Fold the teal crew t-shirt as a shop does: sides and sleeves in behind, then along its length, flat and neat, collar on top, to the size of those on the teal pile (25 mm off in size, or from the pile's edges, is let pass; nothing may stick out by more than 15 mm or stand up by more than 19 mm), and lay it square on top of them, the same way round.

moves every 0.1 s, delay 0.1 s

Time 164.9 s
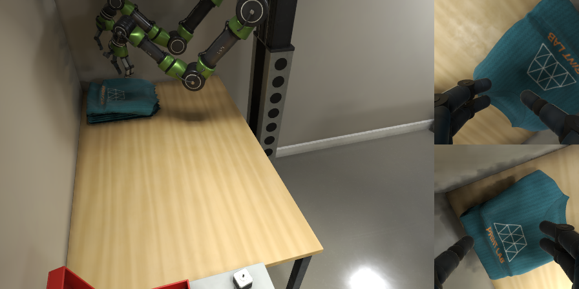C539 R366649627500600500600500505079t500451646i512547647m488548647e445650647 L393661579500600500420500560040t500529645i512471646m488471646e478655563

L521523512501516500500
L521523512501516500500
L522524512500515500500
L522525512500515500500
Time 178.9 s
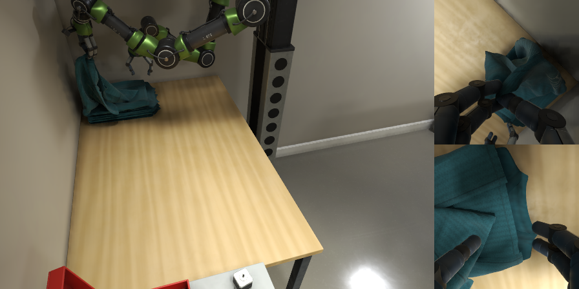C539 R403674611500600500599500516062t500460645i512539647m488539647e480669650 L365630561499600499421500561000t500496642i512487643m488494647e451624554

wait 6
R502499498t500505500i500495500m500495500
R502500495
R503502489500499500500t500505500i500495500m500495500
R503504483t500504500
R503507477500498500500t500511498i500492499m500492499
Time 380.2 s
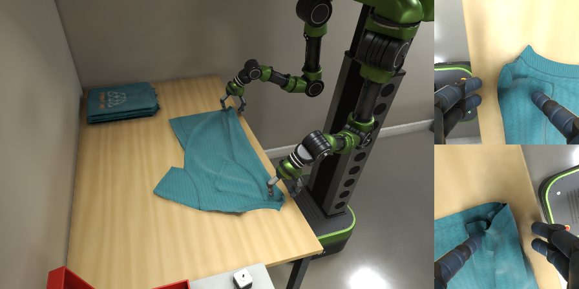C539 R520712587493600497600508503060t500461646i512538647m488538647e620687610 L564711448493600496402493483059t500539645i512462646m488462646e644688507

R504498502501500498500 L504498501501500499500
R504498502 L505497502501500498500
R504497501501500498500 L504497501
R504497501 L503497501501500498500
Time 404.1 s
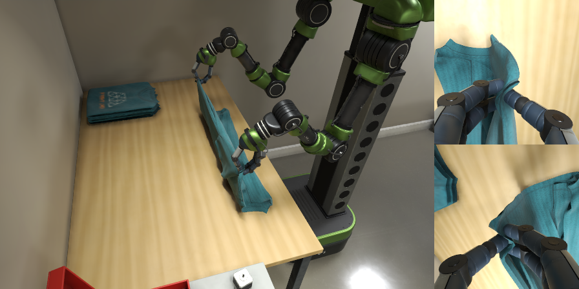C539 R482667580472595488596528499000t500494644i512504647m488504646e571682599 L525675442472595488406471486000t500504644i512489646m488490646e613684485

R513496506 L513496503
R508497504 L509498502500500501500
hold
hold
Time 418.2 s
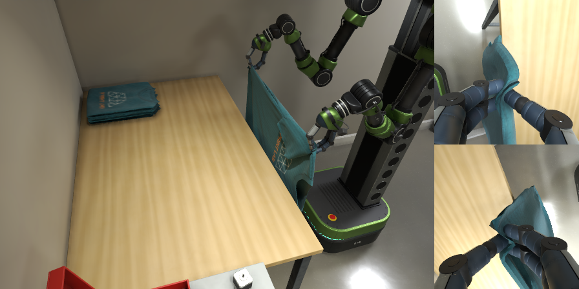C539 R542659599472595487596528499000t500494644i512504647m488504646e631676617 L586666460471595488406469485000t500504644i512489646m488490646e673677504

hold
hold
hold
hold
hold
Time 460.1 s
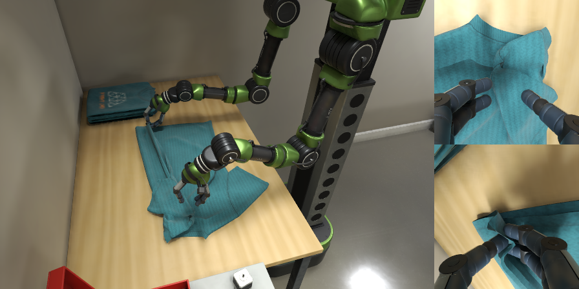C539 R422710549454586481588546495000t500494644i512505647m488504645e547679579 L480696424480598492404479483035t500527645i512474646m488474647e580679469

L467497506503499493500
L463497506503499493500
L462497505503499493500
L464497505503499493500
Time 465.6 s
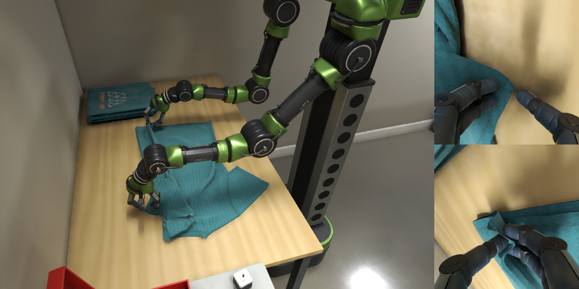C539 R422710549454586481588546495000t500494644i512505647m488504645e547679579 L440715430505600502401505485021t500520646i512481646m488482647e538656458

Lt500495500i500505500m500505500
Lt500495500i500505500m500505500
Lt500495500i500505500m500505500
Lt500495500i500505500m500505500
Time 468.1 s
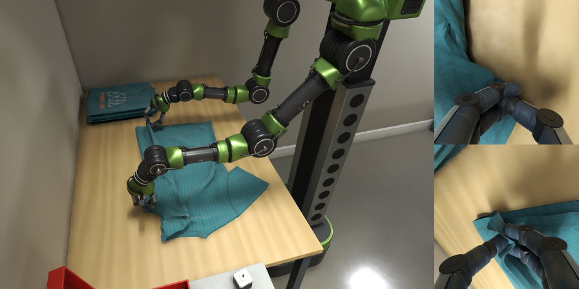C539 R422710549454586480588546495000t500494644i512505647m488504645e548679579 L441716431505600502401506485000t500491639i512508641m488508641e538656458

L501504500500500499500
hold
L502503500
hold
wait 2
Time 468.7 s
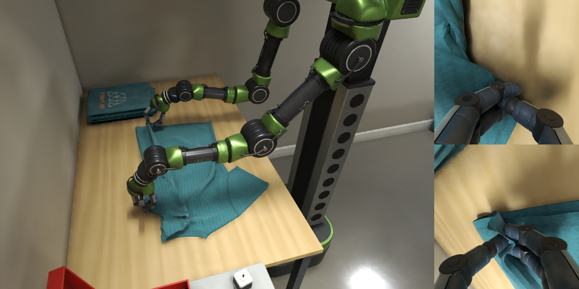C539 R422710549454586481588546495000t500494644i512505647m488504645e547679579 L441716430506600503401506485000t500491639i512508641m488509641e538656458

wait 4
L501499500
L501497500
L501493500
L501488501m500514491
L501484501
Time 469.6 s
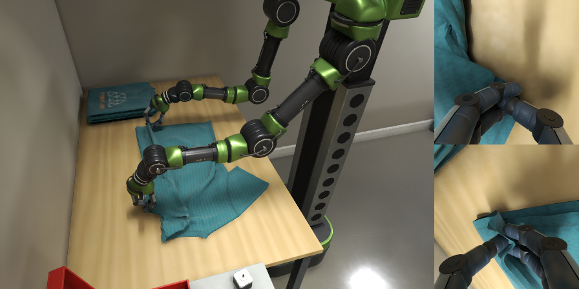C539 R422710549454586481588546495000t500494644i512505647m488504645e547679579 L441715430506600503401507485000t500491639i512508641m488509642e538656458

L501483500
L501486500
L501490500
hold
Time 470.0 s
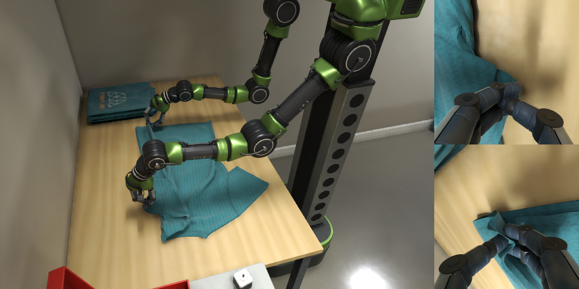C539 R422710549454586481588546495000t500494644i512505647m488504645e548679579 L441710430506600503401507485000t500491639i512508641m488508642e538656458

L501497500t500514507i500488506m500488505
hold
Lm500489504
Li500491504m500491504
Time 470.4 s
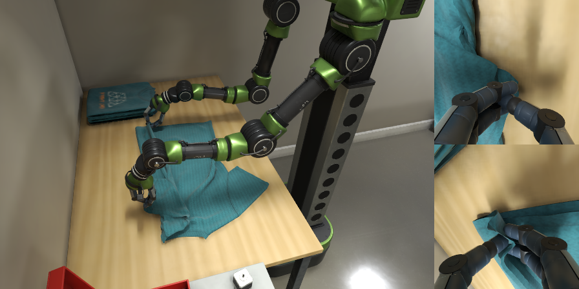C539 R422710549454586481588546495000t500494644i512505647m488504645e548679579 L441709430506600503401507485000t500494640i512504643m488505643e538656458

Lt500512505m500491504
hold
Li500491504m500491504
Lt500512504m500490504
Li500490504
Li500490505m500490505
Lt500511504i500490505m500490505
Lt500511504m500489505
Lt500518505i500482506m500482506
Lt500530505i500472506m500469506
Lt500538504i500466506m500463506
Li500459508m500464508
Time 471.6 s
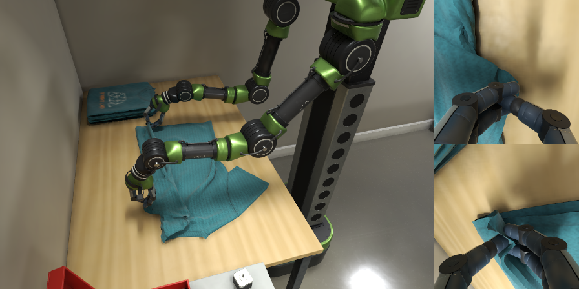C539 R422710549454586481588546495000t500494644i512505647m488504645e548679579 L441709430506600503401507485000t500497638i512506641m488506641e537656458

Lt500535506m500464510
Lt500515502m500482502
Lt500505501i500494499m500491499
Lm500496499
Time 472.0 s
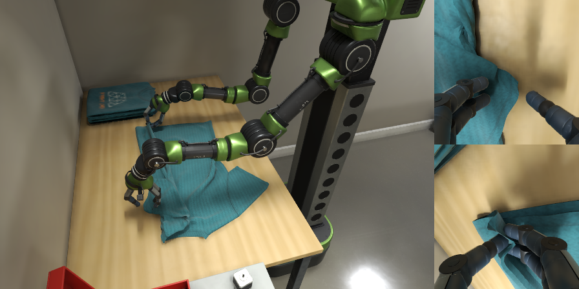C539 R422710549454586481588546495000t500494644i512505647m488504645e548679579 L441709430506600503401507485047t500533643i512468649m488471649e537656458

Lt500500501i500501499m500499499
Lt500499501
L501498500i500501499m500500499
hold
L500497500501501500500m500500499
L500496500t500499501
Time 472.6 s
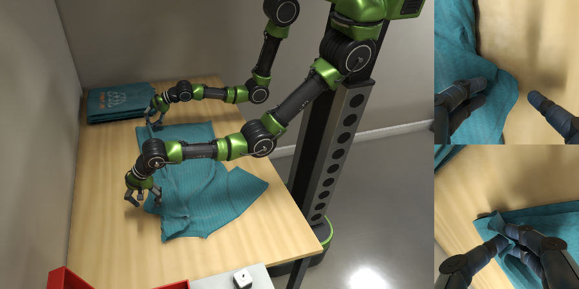C539 R422710549454586481588546495000t500494644i512505647m488504645e548679579 L441709430506600503401507485049t500534645i512468647m488467647e537656458

L500496500
L500496501m500501500
L500496501
L500496501
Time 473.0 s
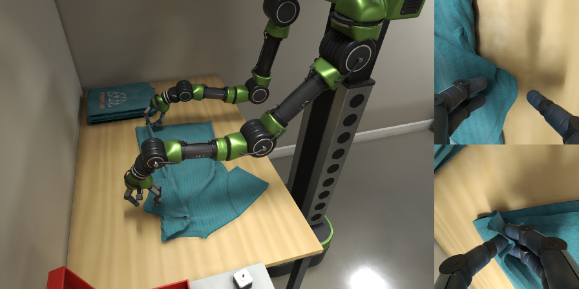C539 R422710549454586481588546495000t500494644i512505647m488504645e548679579 L441708430506600503401507486048t500533646i512468647m488467647e537655458

L500496500500501500500
L500496500
L500496500
L500496500
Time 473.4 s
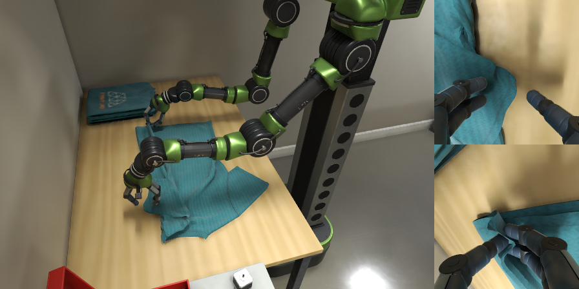C539 R422710549454586481588546495000t500494644i512505647m488504645e548679579 L440707430507600503401507487048t500533646i512468647m488468647e536655458

hold
L501497500
L501498500
hold
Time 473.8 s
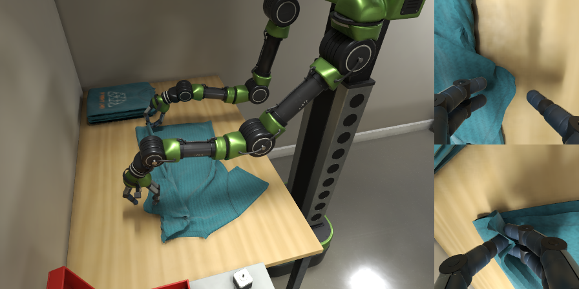C539 R422710549454586481588546495000t500494644i512505647m488504645e548679579 L440706430507600503401507487048t500533646i512468647m488468647e536654458

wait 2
L501499501500502500500t500498499i500502499m500502499
L501499501500503500500t500493499i500506499m500506499
L501499501500506500500t500497500i500503500m500502500
L502499501500508501500t500493499i500506499m500506499
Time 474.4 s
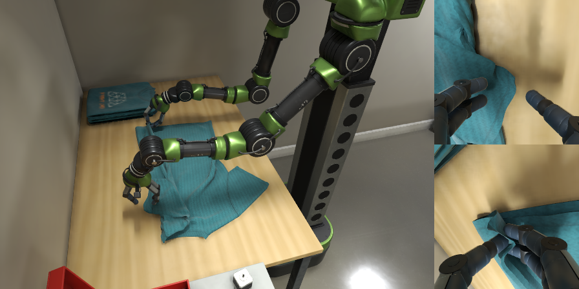C539 R422710549454586481588546495000t500494644i512505647m488504645e548679579 L440706430507600503401507489044t500531645i512470646m488470646e536654458

L502499502500512502500t500502500i500499500m500498500
L503499502499515502500
L503499502499518502500t500504501m500497501
L503499503499519502500
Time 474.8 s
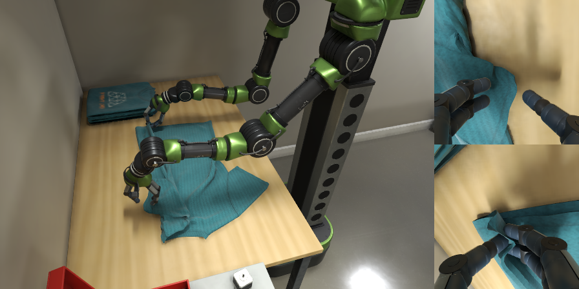C539 R422710549454586481588546495000t500494644i512505647m488504645e548679579 L440706431505600501400505505041t500530645i512472646m488471646e537655457

L502499503500520502500
L502500502500520502500
L502500502500521502500
L503500502500521502500
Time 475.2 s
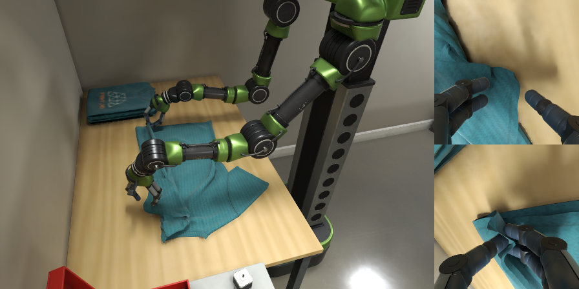C539 R422710549454586481588546495000t500494644i512505647m488504645e548679579 L440706432503600500404503529043t500531646i512471646m488470647e537655456

L503500503500521502500
L503500503500520502500
L502500503500520502500
L502500502500520502500
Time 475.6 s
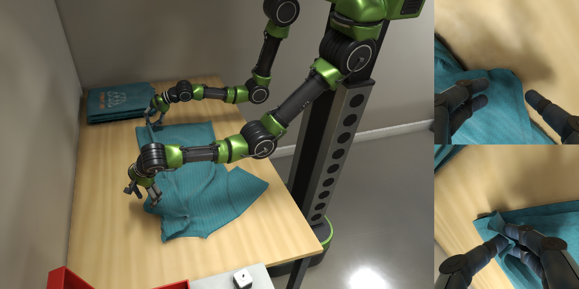C539 R422710549454586481588546495000t500494644i512505647m488504645e548679579 L441706433501600499415501552043t500531646i512471646m488470647e537654455

L502500502499521502500
L503500502499520503500
L502501502500517502500
L503503502500513501500
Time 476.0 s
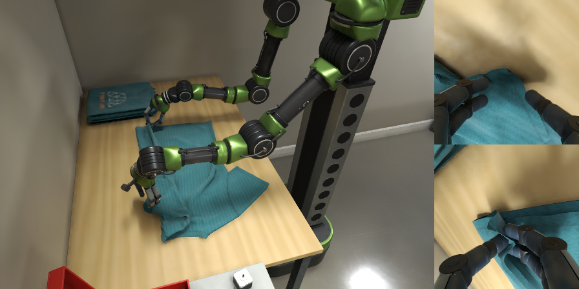C539 R422710549454586481588546495000t500494644i512505647m488504645e548679579 L441707433498600498428500570043t500531646i512471646m488470647e536653454

L502505502500509501500
L502508502500507501500
L502509502499507501500
L502509502499506501500
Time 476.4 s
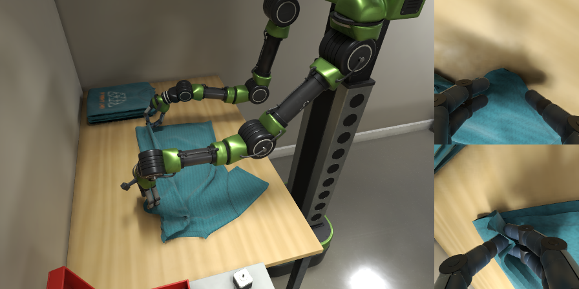C539 R422710549454586481588546495000t500494644i512505647m488504645e548679579 L442709434496600498438499579043t500531646i512471646m488470647e536652453

L502509502499505500500
L502508501500504500500
hold
L501502500500502500500
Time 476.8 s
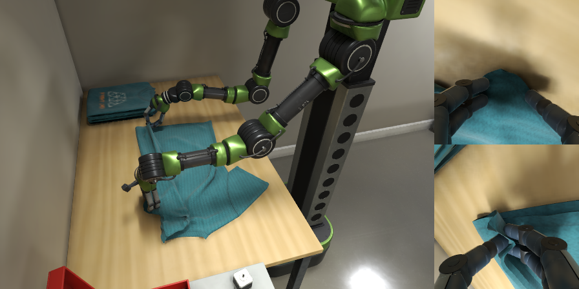C539 R422710549454586481588546495000t500494644i512505647m488504645e548679579 L442712434496600498444499583043t500531646i512471646m488470647e535652453

hold
L501500501
hold
hold
hold
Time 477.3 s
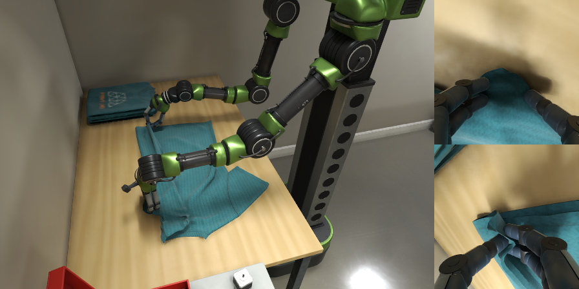C539 R422710549454586481588546495000t500494644i512505647m488504645e548679579 L442713434496600498445499584043t500531646i512471646m488470647e535651453

hold
L501500500
L501502500
L501503500
L501503500
L501503500
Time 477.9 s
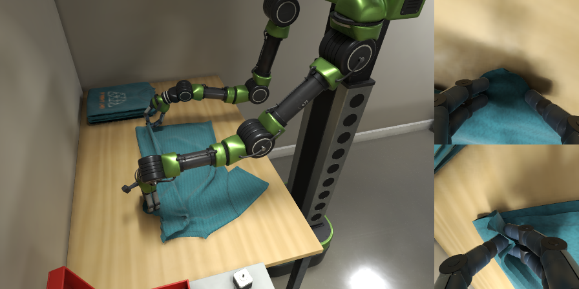C539 R422710549454586481588546495000t500494644i512505647m488504645e548679579 L442714434496600498445499584043t500531646i512471646m488470647e535651452

L501503500
L501503501
L501503501
hold
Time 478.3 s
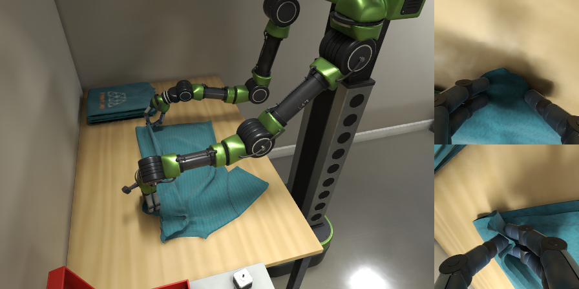C539 R422710549454586481588546495000t500494644i512505647m488504645e548679579 L442715434496600498445500584043t500531646i512471646m488470646e534651452

hold
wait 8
Lt500495500i500504501m500505501
Li500504500
Lt500495500i500505500m500505500
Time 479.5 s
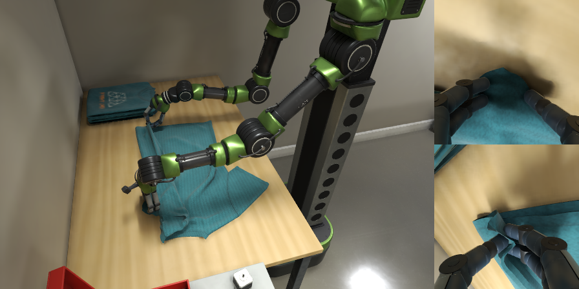C539 R422710549454586481588546495000t500494644i512505647m488504645e547679579 L442715434496600497445500584040t500529646i512472647m488471647e534651452

Lt500495500i500505500m500505500
Lt500495500i500505500m500505500
L502503501t500495500i500505500
Lt500495500i500505500m500505500
